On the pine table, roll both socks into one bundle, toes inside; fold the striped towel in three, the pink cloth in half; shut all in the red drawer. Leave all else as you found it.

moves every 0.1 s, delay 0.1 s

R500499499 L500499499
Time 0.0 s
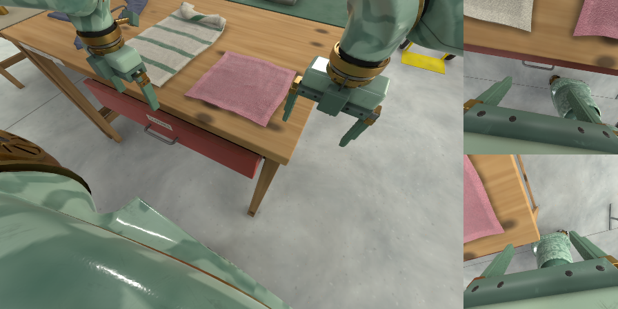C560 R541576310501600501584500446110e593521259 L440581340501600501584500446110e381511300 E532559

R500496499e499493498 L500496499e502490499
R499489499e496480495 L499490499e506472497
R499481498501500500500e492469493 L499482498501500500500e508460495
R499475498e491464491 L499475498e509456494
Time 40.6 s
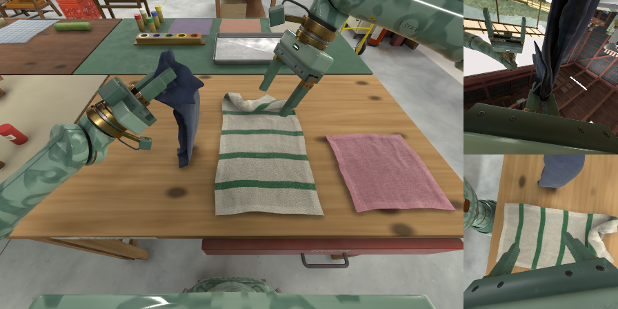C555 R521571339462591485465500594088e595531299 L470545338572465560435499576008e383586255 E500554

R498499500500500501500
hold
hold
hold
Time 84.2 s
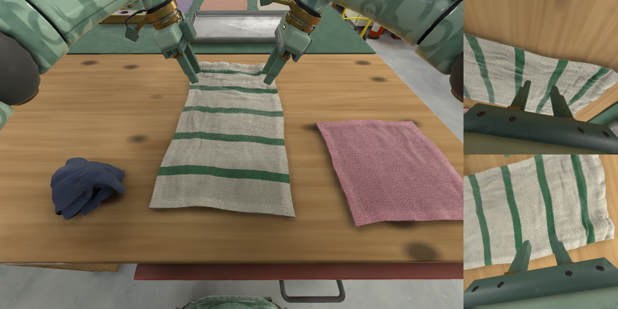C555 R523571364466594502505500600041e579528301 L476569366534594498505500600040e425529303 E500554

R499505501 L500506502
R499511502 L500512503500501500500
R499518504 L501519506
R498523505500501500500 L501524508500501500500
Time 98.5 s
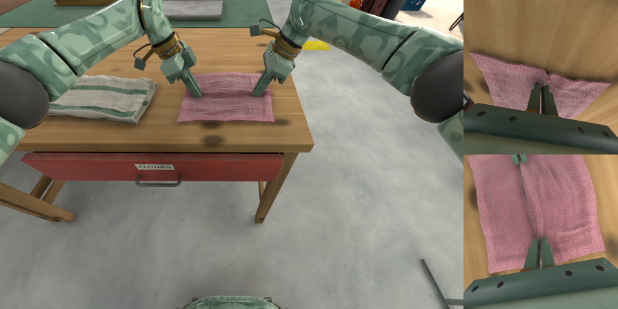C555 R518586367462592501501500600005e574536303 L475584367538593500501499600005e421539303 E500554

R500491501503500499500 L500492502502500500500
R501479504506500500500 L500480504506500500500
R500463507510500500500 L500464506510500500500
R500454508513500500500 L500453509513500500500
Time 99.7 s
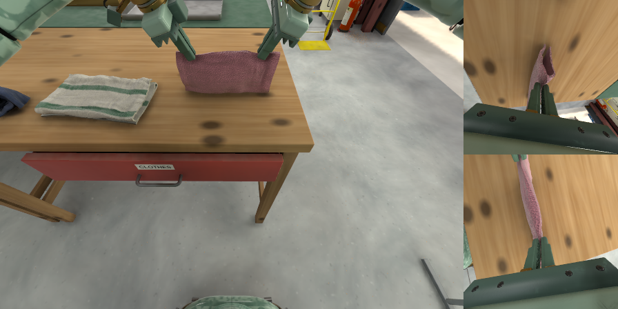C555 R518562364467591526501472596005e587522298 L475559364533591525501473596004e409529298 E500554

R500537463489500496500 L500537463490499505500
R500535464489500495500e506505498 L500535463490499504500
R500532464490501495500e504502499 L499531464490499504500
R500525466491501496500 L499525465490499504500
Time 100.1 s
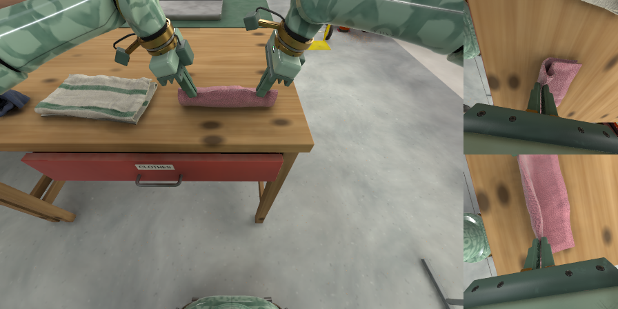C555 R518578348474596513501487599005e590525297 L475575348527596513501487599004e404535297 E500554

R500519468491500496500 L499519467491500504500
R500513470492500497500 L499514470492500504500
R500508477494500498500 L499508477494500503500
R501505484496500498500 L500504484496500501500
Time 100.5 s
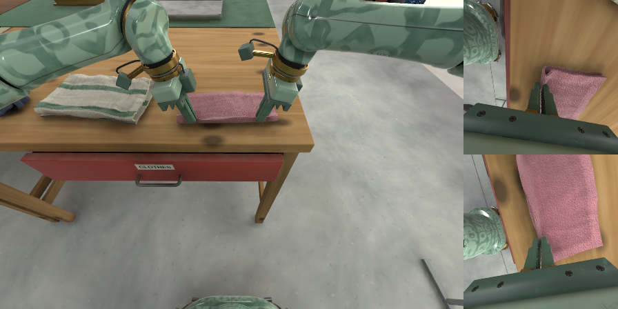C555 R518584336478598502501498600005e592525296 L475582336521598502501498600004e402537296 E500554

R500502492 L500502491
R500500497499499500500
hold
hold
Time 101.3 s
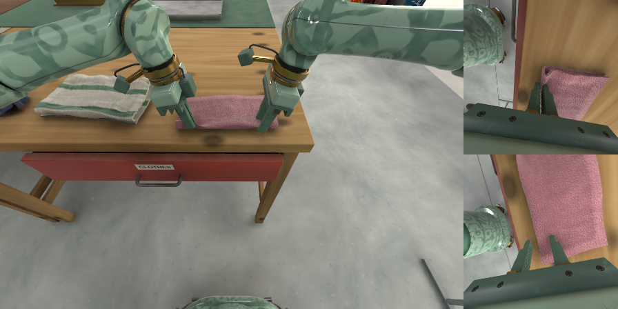C555 R518582333478598500500500600035e593524295 L475579333521598500501500600004e401536295 E500554

R500473497 L500472498
R500476498 L500475499
R500485500 L500486500
L500495500
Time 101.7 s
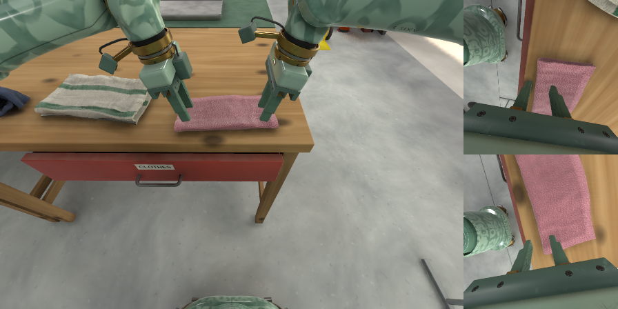C555 R518573332479598500500500600035e592519295 L475570332521598500501500600035e402530295 E500554

hold
hold
R500499499
R500494499e499496499 L500495499e500495498
R500487498e498493497 L500488498501500500500e501485495
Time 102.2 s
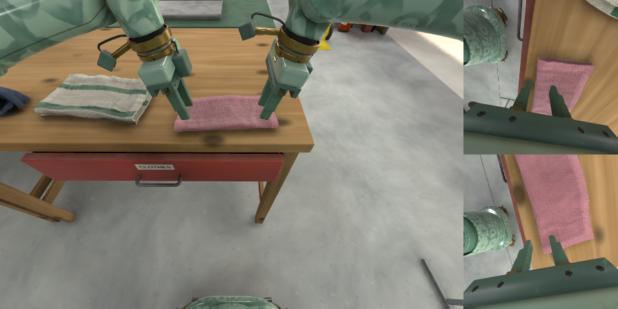C555 R518572332479598500500500600035e592518294 L475570332521598500501500600035e402530295 E500555

R500481497e497490495 L500480497e502476493
R500476498501500500500e496487494 L500475498e504472492
R500472500e496483494 L500473499e505469492
R500476499e496484494 L500476499e504473492
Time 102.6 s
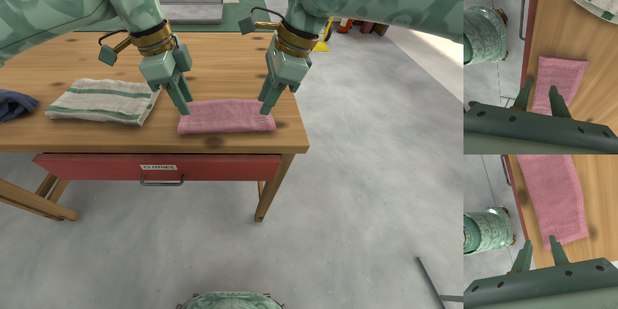C555 R518571336479598501500499600035e591520296 L475568336521598501501499600035e403525296 E500554

R500478499e495484494 L500478499e504475493
R500480500e495484494 L500480500e504477493
R500480499e495484494 L500480500e504476493
R500480499e495484494 L500480499e504476493
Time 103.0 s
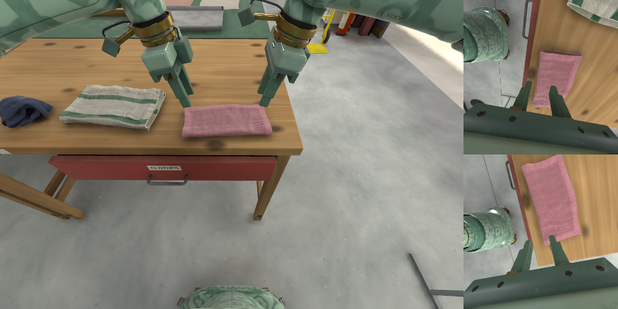C555 R518570341479598501500499600035e589522299 L475568341521598501501499600035e405524298 E500554

R500479500e495483494 L500479499e505475493
R500480500e495483494 L500480500e505476493
R500479500e494483495 L500479500e505476493
R500480500e494485495 L500480500e506476494
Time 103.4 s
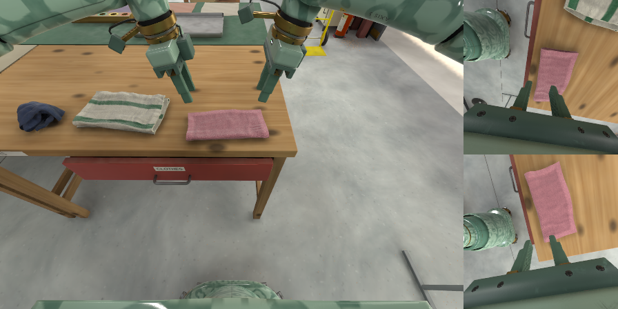C555 R518571347479598501500499600035e587524301 L475569347521598501501499600035e408523300 E500554

R500484500e494488495 L500484500e506478494
R500490501e495492497 L500490500500500500500e504483496
R501497501499501500500e497499499 L500497500e503492499
L500500501499500500500
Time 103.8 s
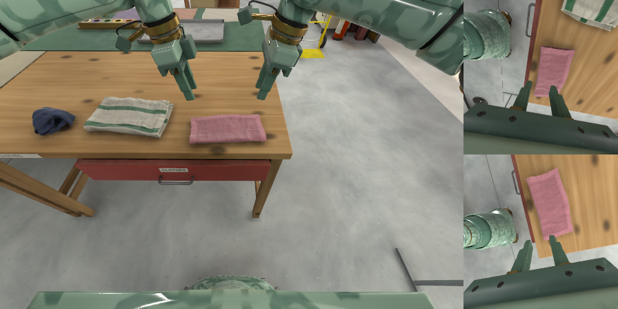C555 R518574351479598500500500600035e585530304 L475571351521598500501499600035e410524303 E500554

R500500500500500500500 L500499501
hold
hold
R500498499 L494506492502500499500
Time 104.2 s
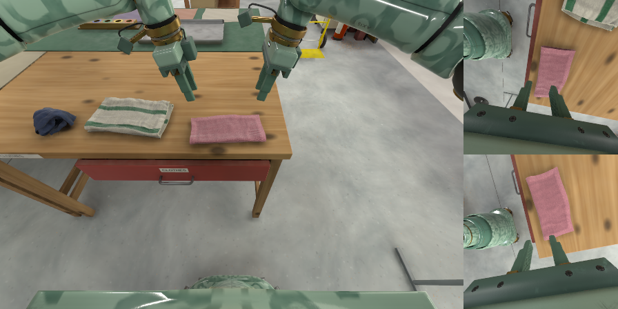C555 R518574351479598500501500600035e585530304 L475572351521598500501500600035e410524302 E500554

L489515485504501497500
L482523476507501495500
L477529469508501494500
L476531466508502494500
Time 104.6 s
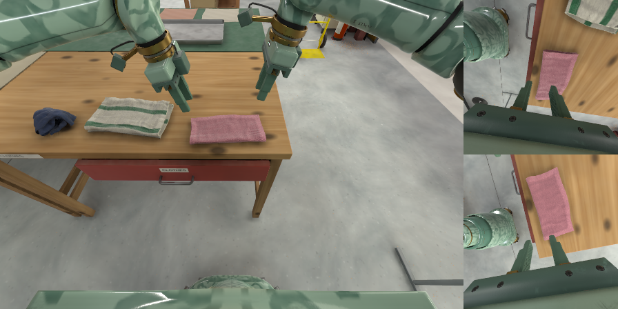C555 R518574351479598500501500600035e585530304 L469580343526596507502492600035e393532294 E500554

L477531467508502494500
L477532467508502494500
L476532466508502493500
L477531466508501493500
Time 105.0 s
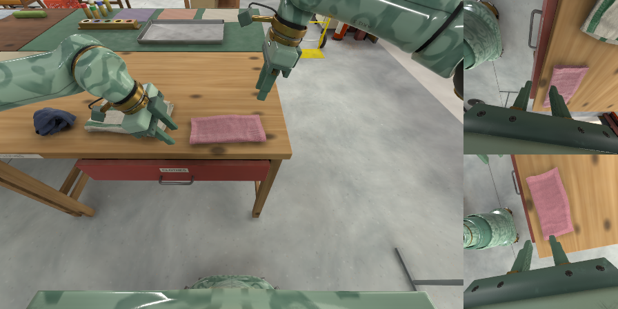C555 R518574351479598500501500600035e585530304 L458594330535592519503479598035e375543277 E500554

L477531466508501494500
L477531467508502494500
L477532468509502494500
L480533475511501494500
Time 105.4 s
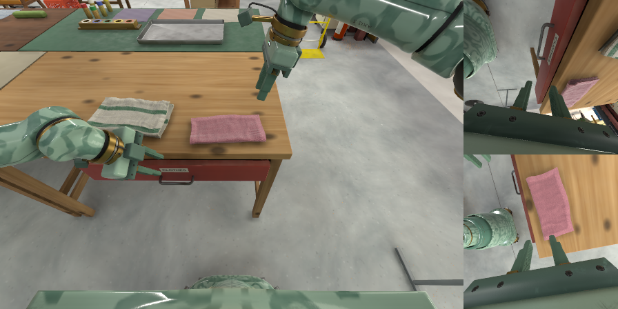C555 R518574351479598500501500600035e585530304 L447609315544585530502466594035e364547254 E500554

L483534482514501495500
L488531491515501497500
L494526498514501498500
L500519501512501498500e501515494
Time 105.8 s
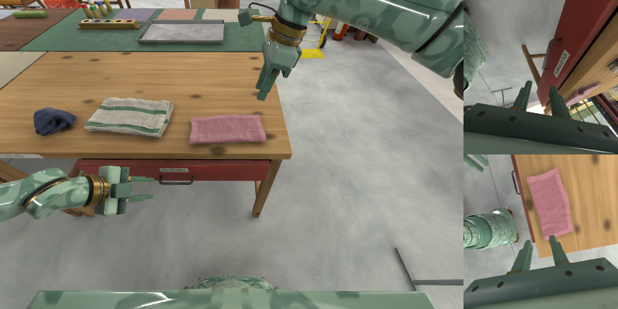C555 R518574351479598500501500600035e585530304 L440623309549574546501447585035e362549245 E500554

L503512502508501499500e502519492
L501506502505500500500e502519487
L499505502504500500500e502519483
L500506502504500500500e503518486
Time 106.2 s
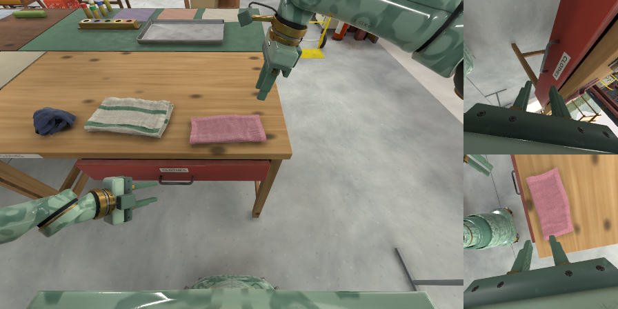C555 R518574351479598500501500600035e585530304 L441628310551568553501438578035e363557239 E500554

L500506502504500500500e504517488
L499506502504500500500e504516487
L499506502504500500500e504515488
L500505502504499500500e505514489
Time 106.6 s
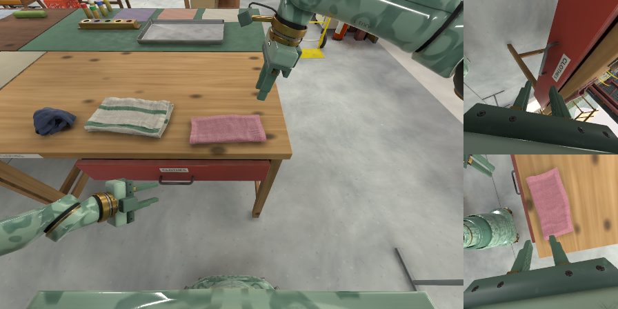C555 R518574351479598500501500600035e585530304 L440631311551564557501433574035e365564234 E500554

L501508504507500500500e509521485
L502516508512500500500e518537475
L502523511516500500500e526547471
L502525512519500500500e530545474
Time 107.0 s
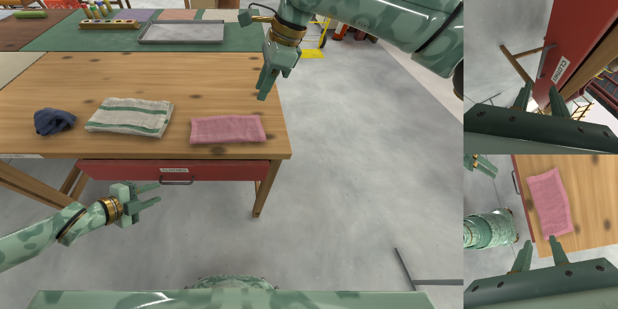C555 R518574351479598500501500600035e585530304 L441637314551556565501424565035e372579225 E500554

L502523511518500500500e529537482
L502518508513500499500
L501512505509499500500
hold
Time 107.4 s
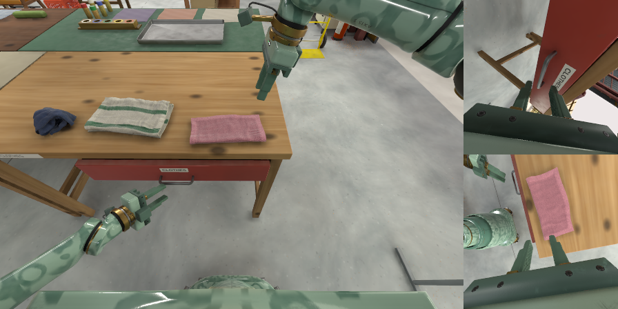C555 R518574351479598500501500600035e585530304 L441646318551539576501411545035e382590220 E500554

L501501500501500500500
hold
L500499500
hold
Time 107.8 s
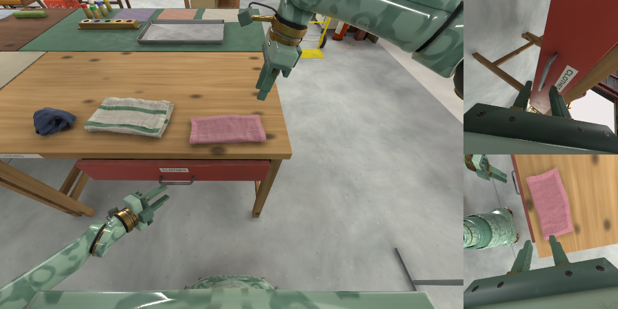C555 R518574351479598500501500600035e585530304 L441647318551538578500410543035e382591220 E500554

hold
L499500501
hold
hold
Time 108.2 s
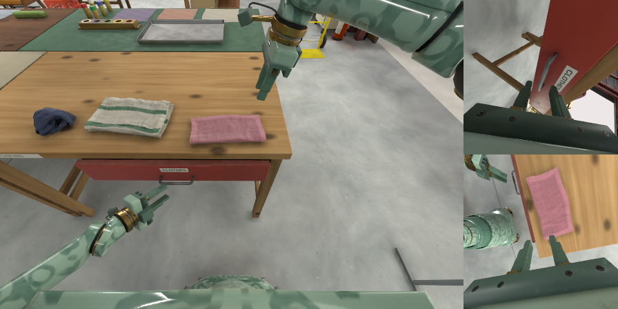C555 R518574351479598500501500600035e585530304 L441647318551538578501410543035e382591220 E500554

hold
L503499506500500500497
L506499514
L508499521
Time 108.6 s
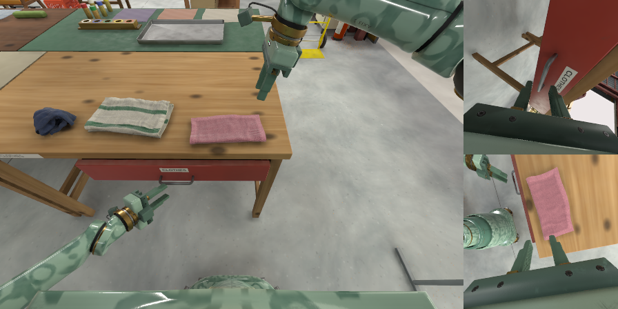C555 R518574351479598500501500600035e585530304 L442647321551537578500410543032e383592223 E500554

L509500524
L510503520
L509505514500500500480
L506502508
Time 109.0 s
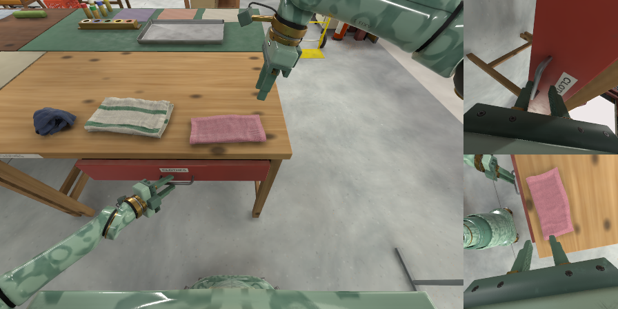C555 R518574351479598500501500600035e585530304 L446649329551539577501411545020e386595230 E500554

L504493508502500500486
hold
L503491506
L504491505
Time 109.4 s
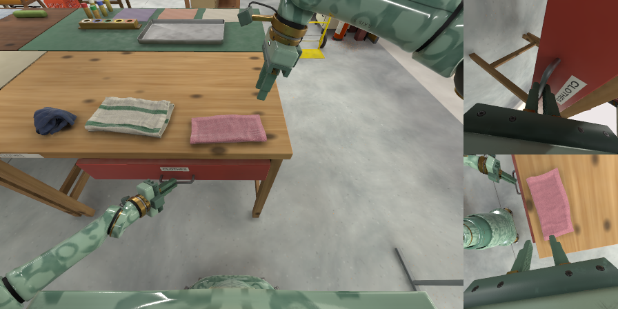C555 R518574351479598500501500600035e585530304 L446651329550540577500411546009e386595230 E500554

L504491505
L504491505
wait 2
L504491495
L504491482
L505491463503502500500
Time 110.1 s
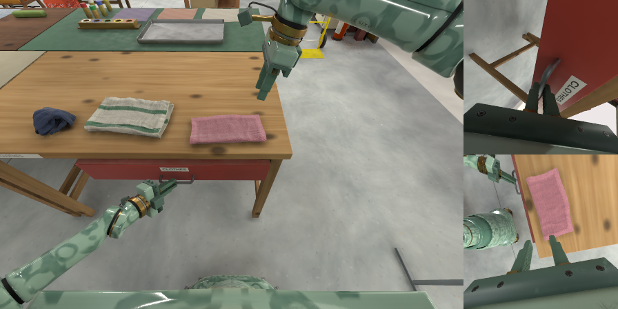C555 R518574351479598500501500600035e585530303 L446651327550539577500411545010e387596226 E500554

L505490449
L505490445
L505490446e495483461
L505490447e493479467
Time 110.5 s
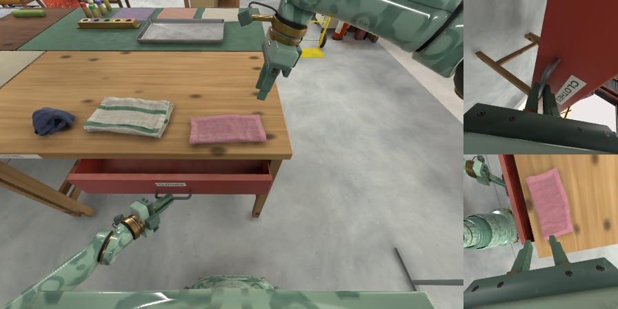C555 R518574351479598500501500600035e585530303 L445651308549540578500411545010e388592207 E500554

L505490446503503499500e490475471
L505490446e490474475
L505489448502503499500
L505489448
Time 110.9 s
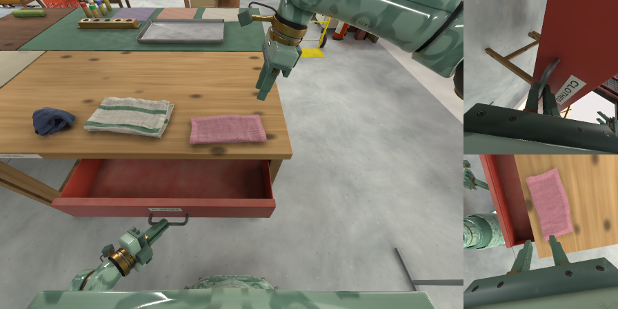C555 R518574351479598500501500600035e585530303 L445651287549539578500411545010e386583194 E500554

L505489449
L505489457
L505489468
L505489481
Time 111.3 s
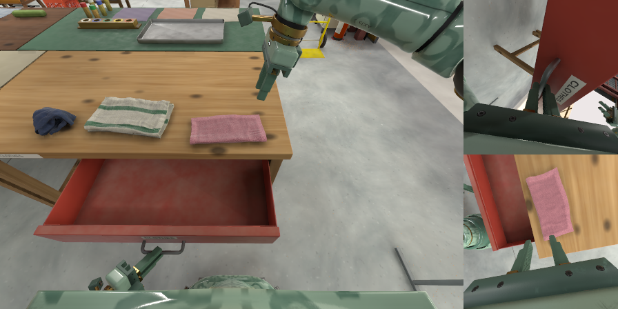C555 R518574351479598500501500600035e585530304 L445652269549540578500411545009e386576188 E500554

L505489490
hold
hold
L502493496503502499521
L498495497503503499522
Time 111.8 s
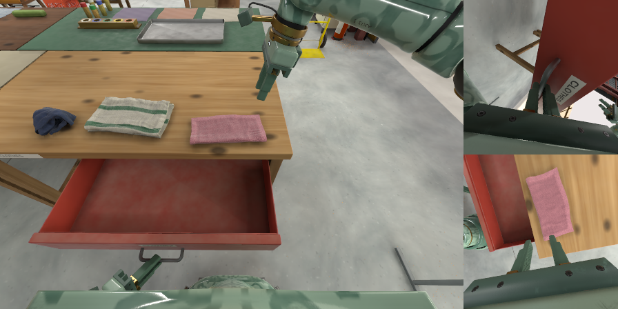C555 R518574351479598500501500600035e585530303 L445651267549539578500411545010e386576187 E500554

L491488489502502499500
L488476484503502499500
L495461488507502499500
L503450497510501499500
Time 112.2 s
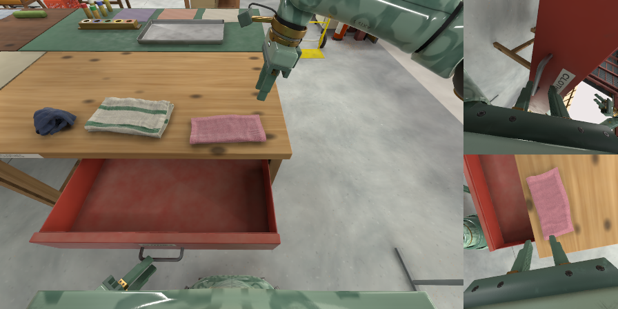C555 R518574351479598500501500600035e585530304 L442643262552535578501409541031e379566188 E500554

L506447506509501499500
L505451514508501499500
L504466529503500500500
L502482542498500500500
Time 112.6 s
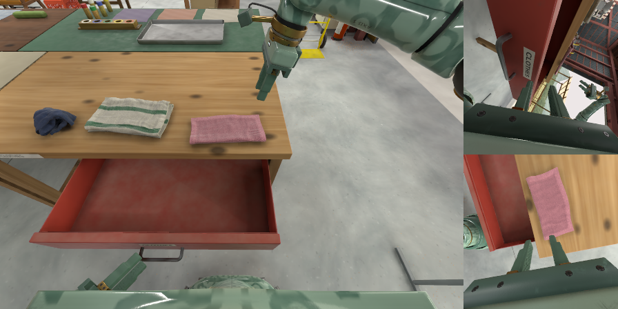C555 R518574351479598500501500600035e585530304 L444623266553526581500405531031e377558187 E500554

L501492549495500500500
L500498551493499501500
L501499551492498501500
L502498551491499502500e528555512
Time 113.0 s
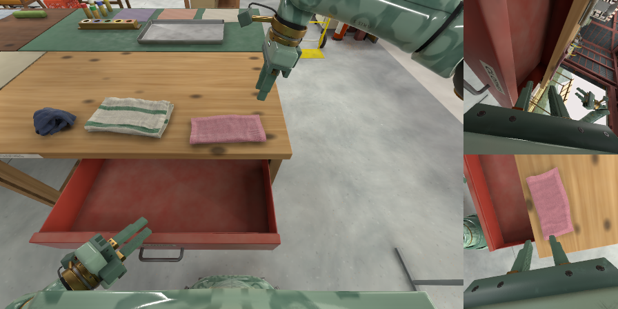C555 R518574351479598500501500600035e585530304 L444620288552533579500408539031e383574189 E500554

L503497550489499502500e524554528
L504496549486498502500e518548543
L506493545484497502500e509538557
L508491541483497503500e500526568
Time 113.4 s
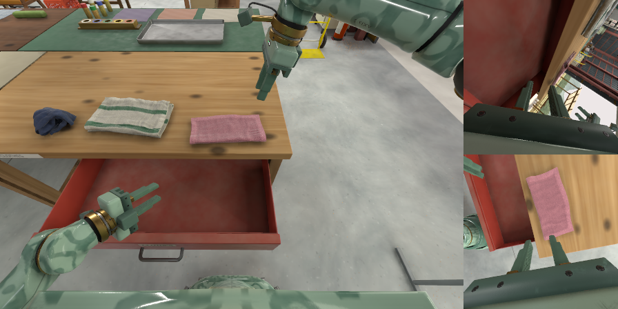C555 R518574351479598500501500600035e585530304 L447618311550548572501417555031e391595208 E500554

L509490537482498503500e496514573
L509489535482498503500e496504575
R500503500 L509489532483497503500e499497573
R500507501500499501504 L511489531483497503505
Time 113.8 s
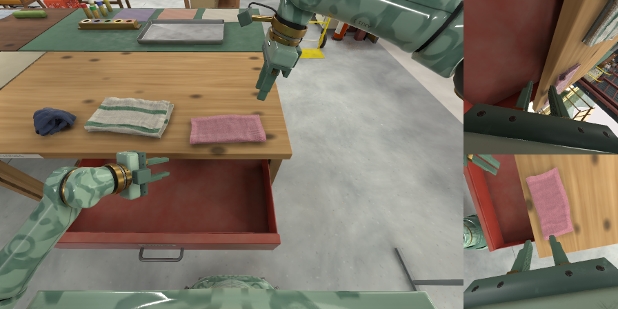C555 R518574351479598500501500600035e585530304 L451614327546567558501434575031e390598240 E500554

R499511503 L513489530483498503500e504482570
R499515504500499502504 L514489528483498503508e503473565
R498521505500499502500 L515489526483497503500e507469561
R498526506501498502506 L516489524483497503506e512468556
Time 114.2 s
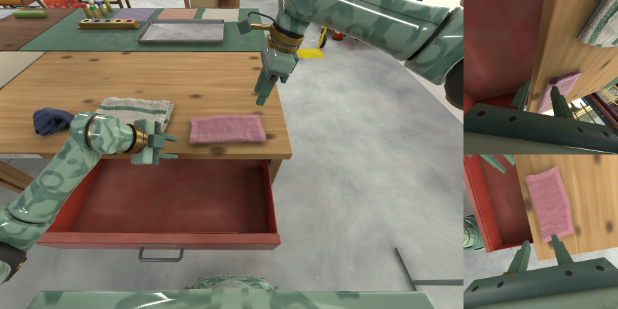C555 R518580353477597499499500600043e584535305 L457610340540582540500457590041e392588269 E500554

R497530507501498503500 L518490523483497503500e516466551
R497532508500498503505 L519490522484497503506e521466546
R497533508500497503500 L519489522484497503500e527468542
R498533508501498503500 L518489521485496504500e530468538
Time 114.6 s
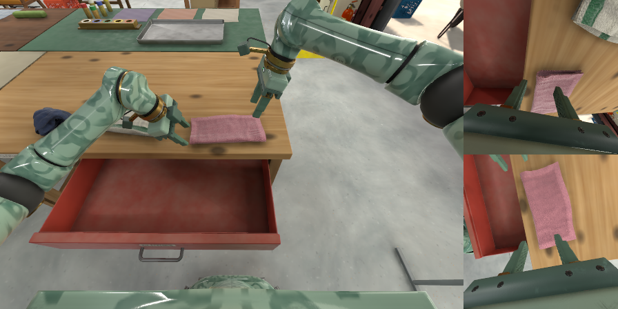C555 R516595356473596498495500600054e582545305 L466606350535592518498482598053e402573290 E500554

R498526507501499503500 L515491516488497503500e527474528
R498518505501499502500 L511493511491498502500
R499509502 L505496505
R500503500500500500503 L501498501499500500503
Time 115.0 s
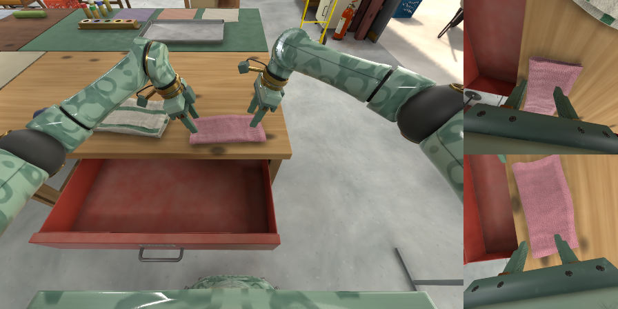C555 R515605359470595498493500600054e580551305 L472603357531595502494500600053e411565299 E500554

L500499500
hold
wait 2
R500499499
hold
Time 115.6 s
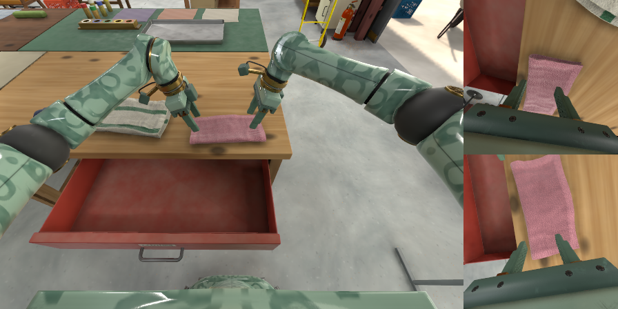C555 R516606359470595498493500600057e580551305 L472603357531595502495500600056e412565299 E500554

L500500499
L500501499
hold
hold
hold
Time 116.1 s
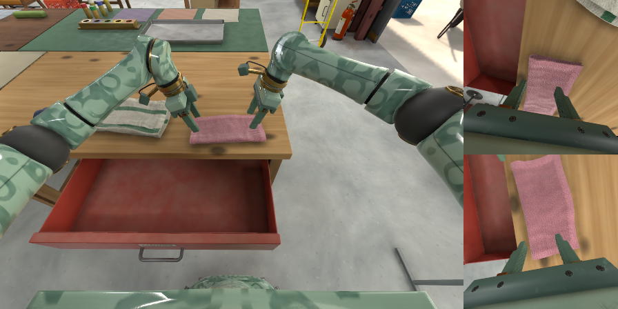C555 R516605359470595498493500600057e580551305 L472603357531595502495500600056e412565299 E500554

R501505500 L501505500
R502512500 L501512500
R502520501 L502520500
R502525501 L503524500
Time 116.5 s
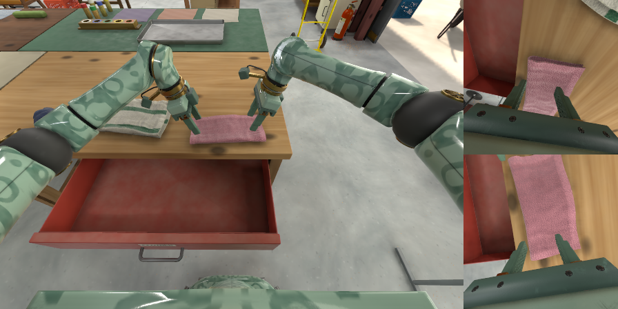C555 R516611359470595498493500600057e579554304 L472609357531595502495500600056e413568298 E500554

R503525501 L503524500
R502522500 L503521501
R501517500 L502517500
R501512500501500500485 L500512499501500500486
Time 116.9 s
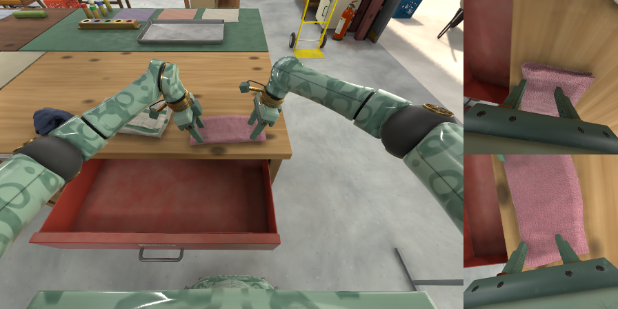C555 R517621359470595498493500600057e578559303 L474618357531595502494500600056e415572297 E500554

R501506499 L500507499
R501502498500501500490 L500502498500500500490
R501502498499501500490 L500502498499500500490
R501502498500500500490 L500502498499500500490
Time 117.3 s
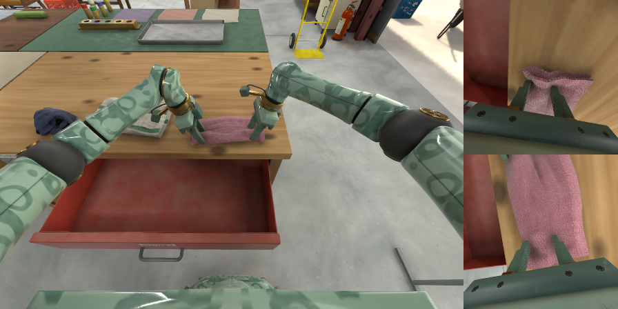C555 R517622359469595498494500600032e578560303 L474619357531595502495499600033e415573297 E500554

R501502498500500500490 L500502498500500500490
R500502498500500499490 L500502498500500500490
R500502498500500499490 L499502498499500501490
R501502498499500500490 L499502497499500501490
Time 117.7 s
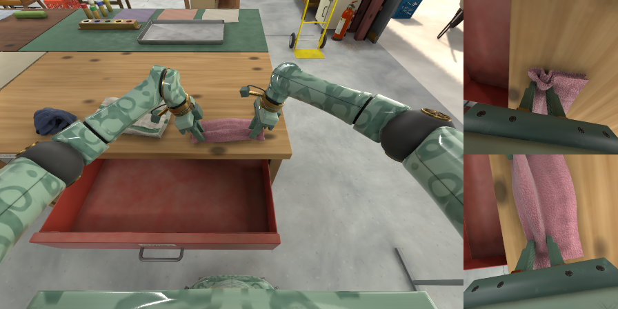C555 R517622359469595499493499600018e579560303 L474619357531595503495499600015e414573296 E500554

R501502498499500500491 L500502497499500500492
R501502498500500499492 L499502498499499500493
R501502498500500499495 L499503499500499500495
R501502499500500500495 L499503499500500500495
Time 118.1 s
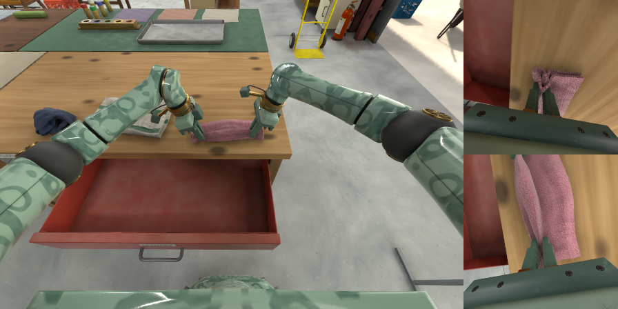C555 R517622358469595499494499600008e579560303 L474619356532595503495499600008e414573296 E500554

hold
hold
R501502499499499499500 L498503499499499501500
hold
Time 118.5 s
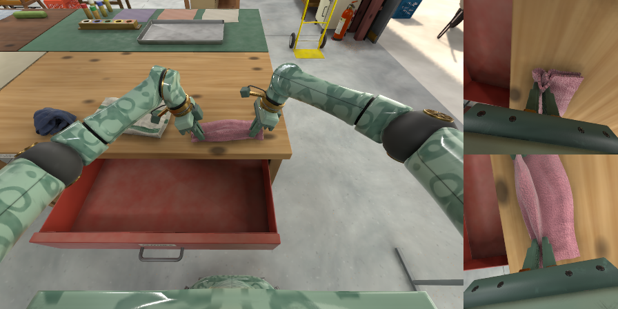C555 R517622358469595499493499600008e579560303 L474619356532595503495499600008e414573296 E500554

hold
R501493498 L499493497
R500482495500500499500 L498482495
R499468489500501496500 L498469491500501502500e492489503
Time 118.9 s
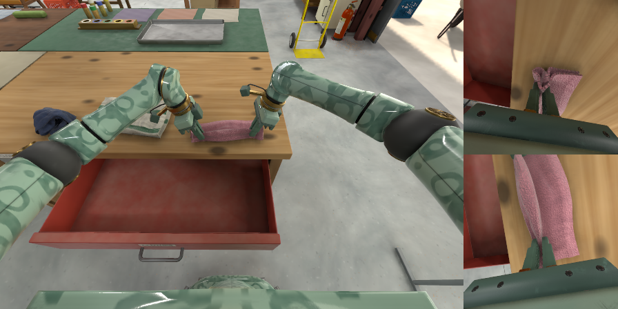C555 R517618357469595499493499600008e581558302 L474616355531595502495499600008e413571296 E500554

R499460483500501492500 L498460486500501503500e491485503
R498464476499502488500 L497463481499502504500
R497471470499504484500 L496470476499503505500
R497480462499504483500e495467505 L496479467499503506500
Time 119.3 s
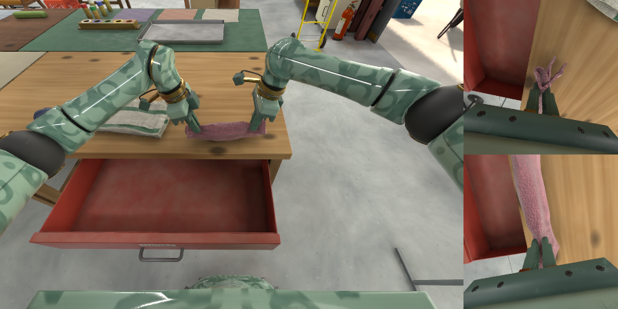C555 R516604348485599500498499600008e582546305 L473601347526597502498499600008e408565297 E500554

R497488454499503485500 L496487458499503505500
R497502450499502490500 L496502452499502503500
R498518453 L496518453
R499536467 L497535466
